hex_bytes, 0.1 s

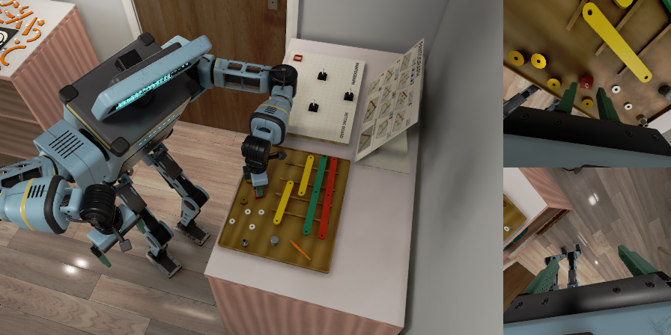R -374 1003 494, 0 100 0, -62 0 -78, 110. L -24 1180 786, 0 100 0, 16 0 -99, 37. Base. Camera 1239, -3 80 59, 100 4 0

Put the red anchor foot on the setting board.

8008008008008008000008047FA8378008007F2AA1800800800
